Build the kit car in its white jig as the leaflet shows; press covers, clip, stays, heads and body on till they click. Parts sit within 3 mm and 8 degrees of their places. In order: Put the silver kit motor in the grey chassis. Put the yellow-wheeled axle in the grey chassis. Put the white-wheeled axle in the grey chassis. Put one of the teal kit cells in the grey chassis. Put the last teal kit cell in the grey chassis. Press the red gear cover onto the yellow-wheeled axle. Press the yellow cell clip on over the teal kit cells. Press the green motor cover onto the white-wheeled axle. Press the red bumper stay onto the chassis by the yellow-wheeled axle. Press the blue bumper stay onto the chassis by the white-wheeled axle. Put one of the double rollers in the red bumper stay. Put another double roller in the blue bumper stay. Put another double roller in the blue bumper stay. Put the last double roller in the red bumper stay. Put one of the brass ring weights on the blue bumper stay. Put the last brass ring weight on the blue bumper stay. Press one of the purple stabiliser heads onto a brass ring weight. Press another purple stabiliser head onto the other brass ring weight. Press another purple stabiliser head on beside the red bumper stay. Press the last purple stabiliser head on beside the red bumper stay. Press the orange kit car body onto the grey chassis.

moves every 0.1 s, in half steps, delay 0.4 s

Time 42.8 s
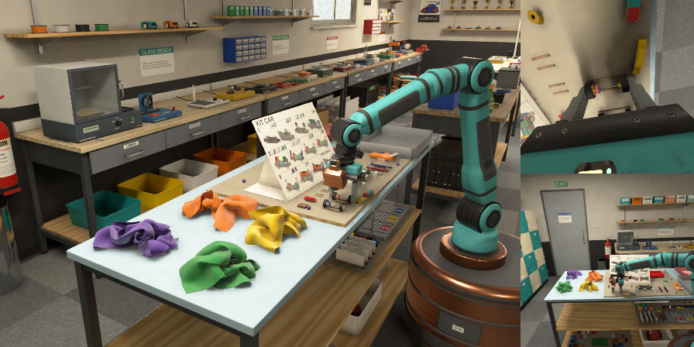C519 R567649602500600500585500447067

R544456588
R553468606
R555476614
R558482619
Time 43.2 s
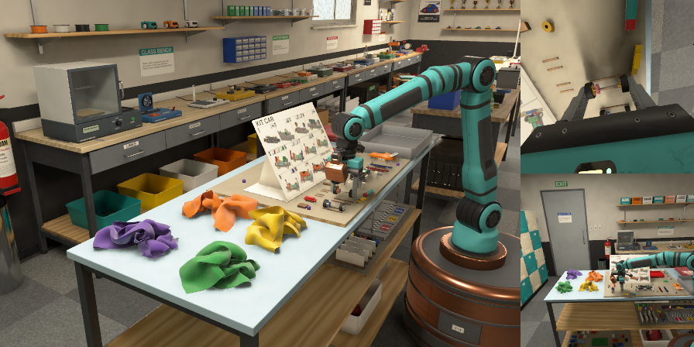C519 R569644605500600500585500447067

R557486617
R555490610
R549494597
R538500575
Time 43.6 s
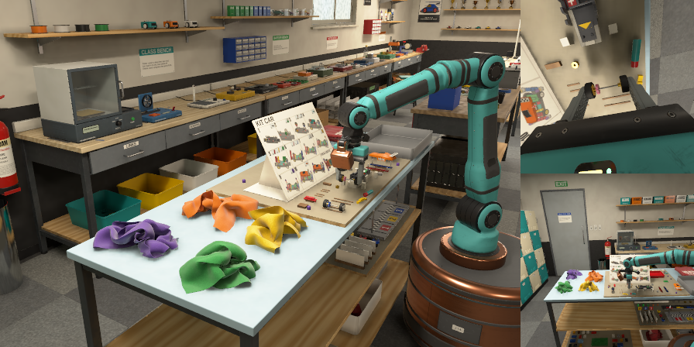C519 R577639621500600500585500447067

R529506553
R516508530
hold
hold
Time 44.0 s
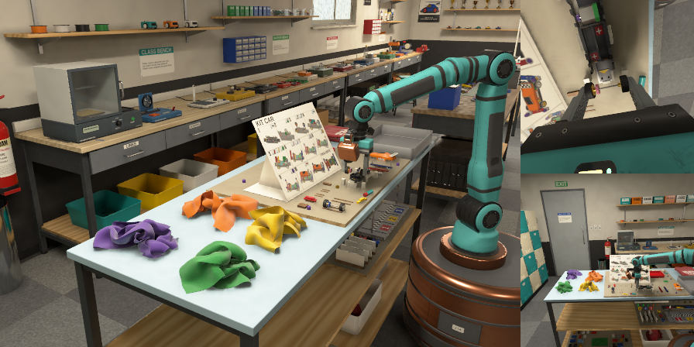C519 R585638638500600500585500447067

R502500503
hold
hold
hold
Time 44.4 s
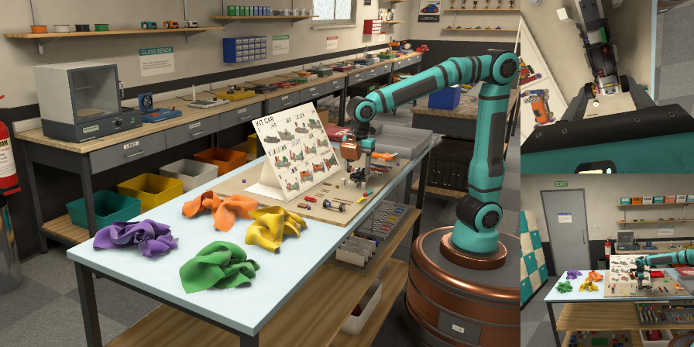C519 R587639643500600500585500447067

R502506499
R502514496498502501500
R502518496
R501516497
R502514499
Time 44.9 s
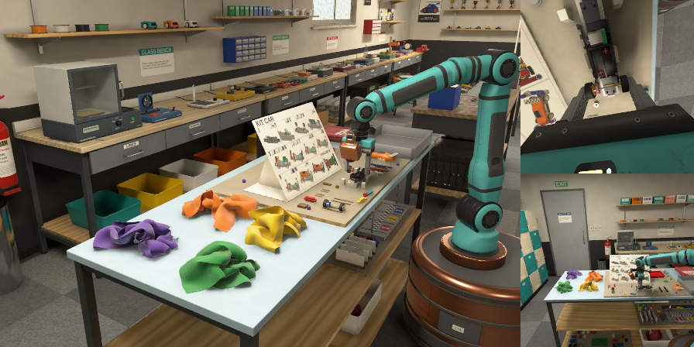C519 R587639643500600500585500447067

R501514502
R501518502
R501520502
hold
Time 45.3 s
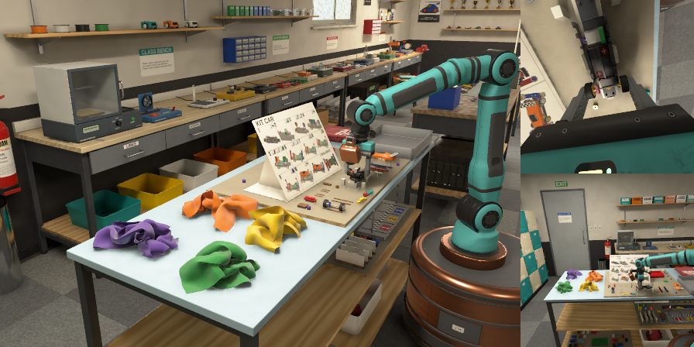C519 R587642642500600500584500446067

R503508501
hold
hold
hold
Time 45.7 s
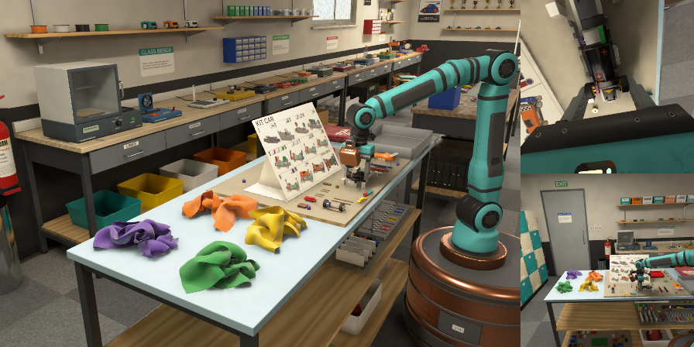C519 R587645642500600500584500446067

R502498499500500500511
hold
hold
R501498502
R501498502
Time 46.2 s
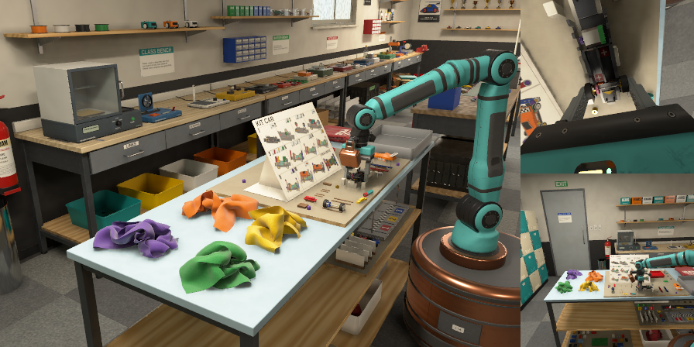C519 R587646642500600500584500446067

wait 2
R503484501
R501468497
R494448487
R484438468
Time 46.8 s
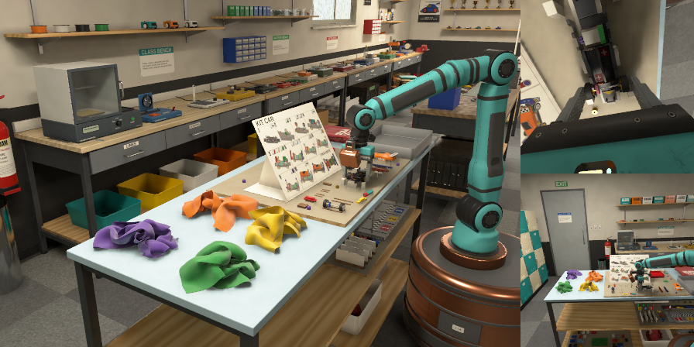C519 R587646642500600500584500446078

R468448435
R453466404
R441486381
R435496373
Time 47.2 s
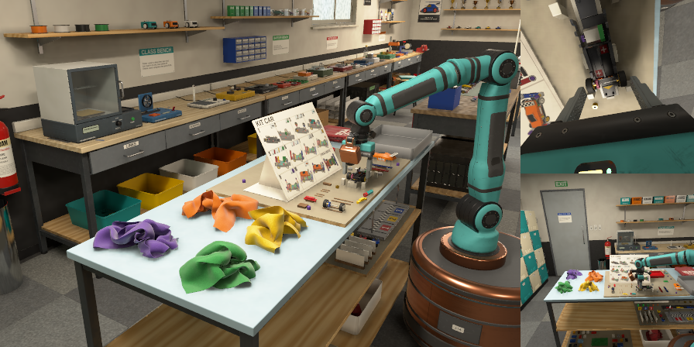C519 R587641641500600500584500446078

R433502370
R433506370
R434510367
R435514368
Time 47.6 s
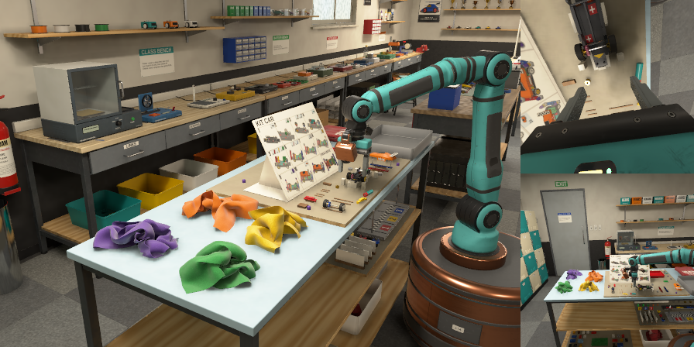C519 R579636627500600500584500446078

R438518378
R444520391
R458518415
R469516441
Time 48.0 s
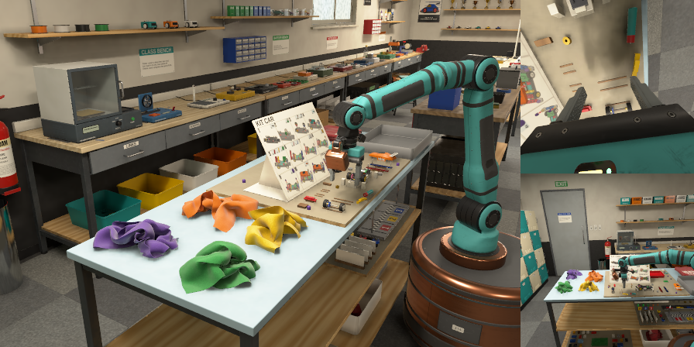C519 R568637606500600500584500446078

R483512466
R492508484
hold
hold
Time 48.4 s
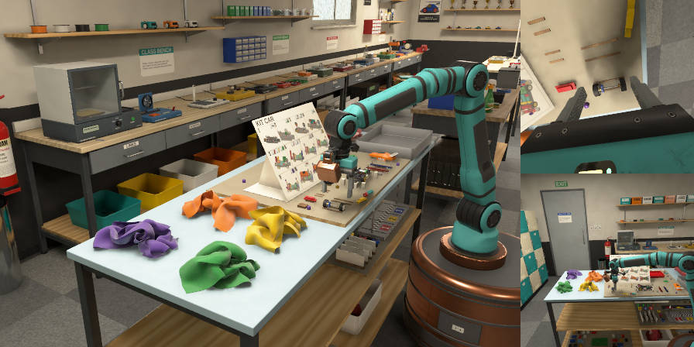C519 R560640590500600500584500446078

hold
R499512503500498500500
R500526504
R500536504
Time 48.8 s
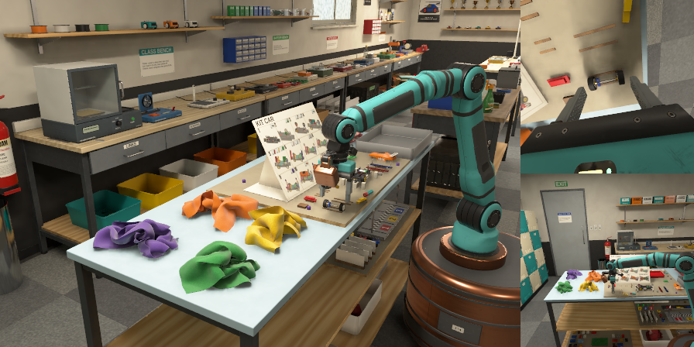C519 R558642586500600500584500446078

R500534504
R500526504
R501518502
hold
hold
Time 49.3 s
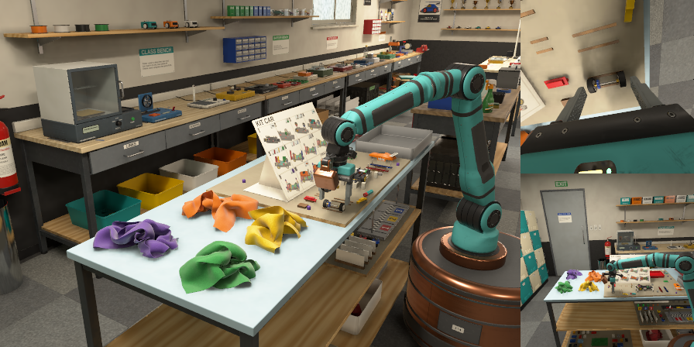C519 R558645586500600500585500447078

hold
hold
R502498503500500500460
R502498503500500500460
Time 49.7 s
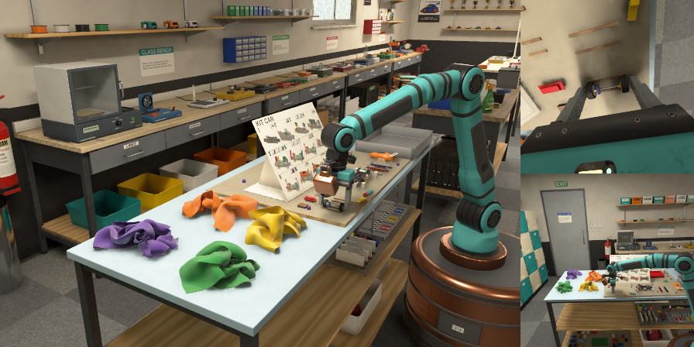C519 R558649587500600500585500447078

R502498503500500500460
R501496502500500500490
R501496502500500500490
R501496502500500500490
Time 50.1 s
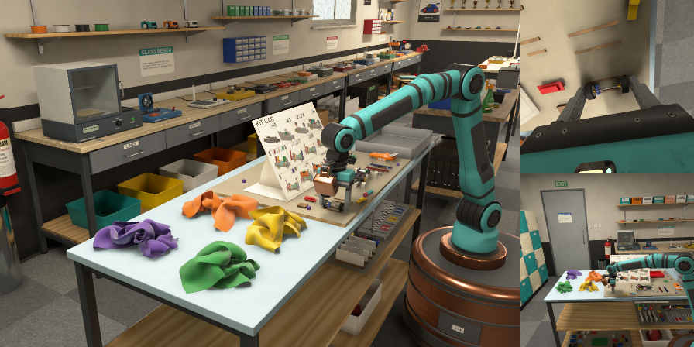C519 R558650586500600500585500447068

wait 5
R501486502
R503472505
R511452521
R525440543
R542442575
R555452600
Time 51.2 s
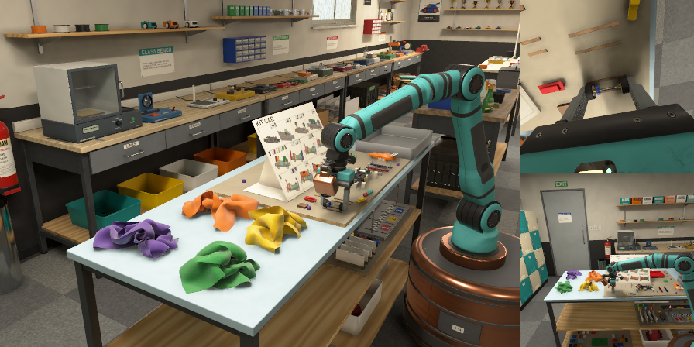C519 R558649587500600500585500447067

R566464617
R569472625
R572478627
R571482628
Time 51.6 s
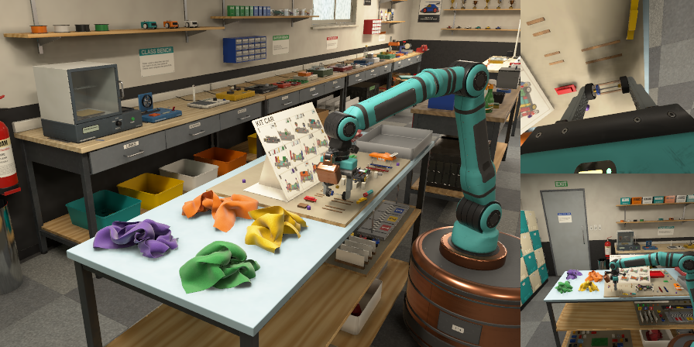C519 R562641594500600500585500447067

R573486627
R571488628
R572490630
R572492630
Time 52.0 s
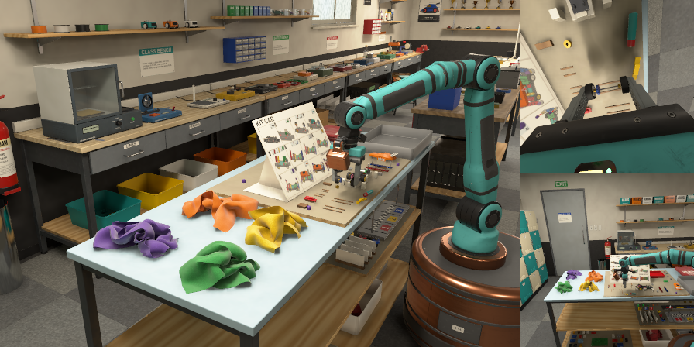C519 R572637613500600500585500447067

R574496629
R573500627
R567506618
R561510608
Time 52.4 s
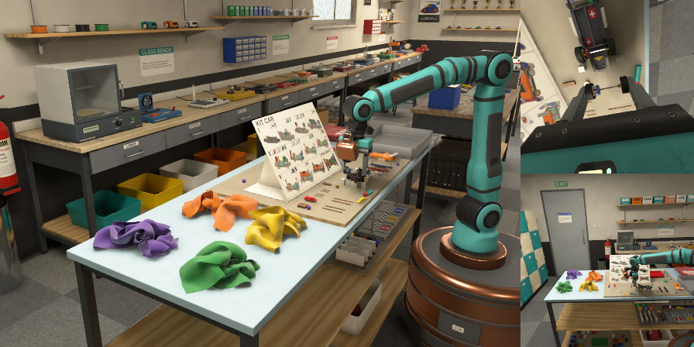C519 R583635633500600499585500447067

R547516582
R533518557
R519516530
R510510515
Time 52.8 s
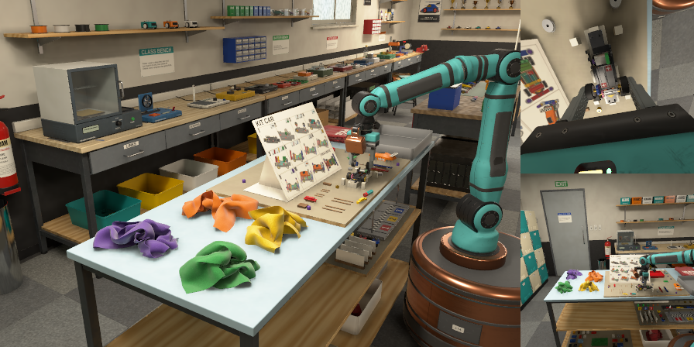C519 R594636652500600499585500447067

hold
hold
hold
R502498499
